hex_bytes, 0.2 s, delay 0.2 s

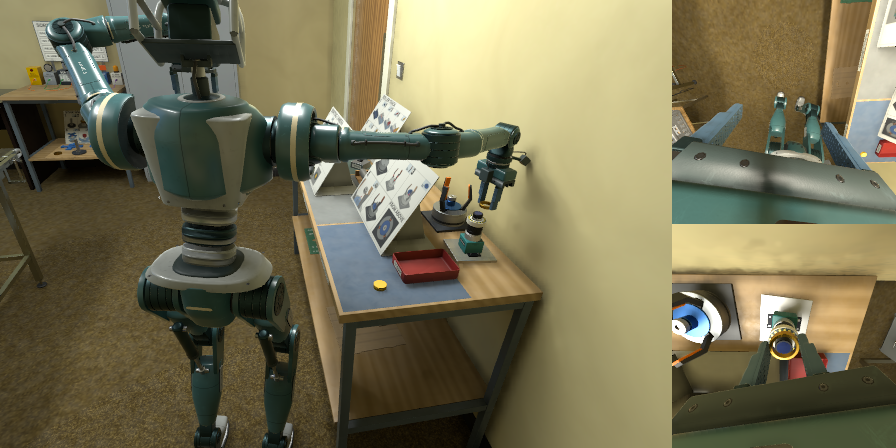R 478 504 1043, 0 100 1, 42 1 -91, 39. L -428 264 1245, 0 100 0, 100 0 -8, 110. Base. Camera 684, 2 50 87, 100 -3 0

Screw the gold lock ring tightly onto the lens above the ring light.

79D7E587B800800800FFF800800800800800800000800800800
